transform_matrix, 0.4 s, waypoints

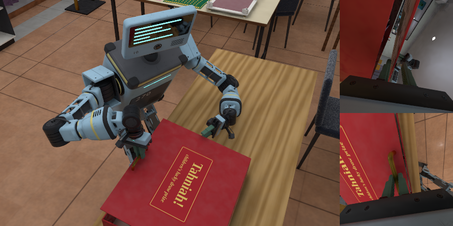R 449 -309 1026, 11 5 -99, -90 -41 -12, 12. L 495 12 965, 9 -99 8, 19 10 98, 28. Base. Camera 1200 -773 2056, -57 47 -67, 64 77 0
right matrix: 0.418 -0.902 0.109 0.449 -0.909 -0.415 0.048 -0.309 0.002 -0.119 -0.993 1.026; gripper: 0.012
left matrix: 0.978 0.187 0.092 0.495 0.076 0.095 -0.993 0.012 -0.194 0.978 0.079 0.965; gripper: 0.028
base: 0.000 0.000 0.000

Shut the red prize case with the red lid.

right matrix: 0.410 -0.906 0.107 0.448 -0.912 -0.407 0.055 -0.308 -0.007 -0.120 -0.993 1.027; gripper: 0.009
left matrix: 0.976 0.197 0.096 0.491 0.078 0.096 -0.992 0.061 -0.205 0.976 0.078 0.962
